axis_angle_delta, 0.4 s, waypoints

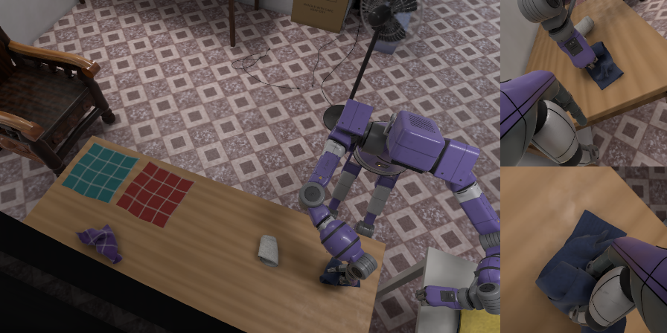R 526 -35 844, 13 -67 -73, -14 72 -68, 9, tips 16 30 124, 23 54 125, 7 54 125, -10 43 56. L 504 272 953, -1 0 -100, -26 97 0, 17, tips 15 -24 124, 15 -69 125, 7 -44 74, -10 -40 66. Base. Camera 964 -211 2184, -47 -21 -86, -43 90 1

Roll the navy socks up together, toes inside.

right position: -0.5 1.8 -0.4; rotation: -0.92 -0.21 0.32 11.9; gripper: 0.0; thumb: 0.1 1.3 -0.3; index: -0.1 -0.5 -0.2; middle: 0.0 -0.5 -0.2; ring: 0.0 0.0 0.0
left position: 0.0 0.0 0.0; rotation: 0.26 0.48 0.84 0.4; gripper: 1.8; thumb: 0.0 0.1 0.0; index: 0.0 0.0 0.0; middle: 0.0 -0.1 0.0; ring: 0.0 0.0 0.0
base: 0.0 0.0 0.0
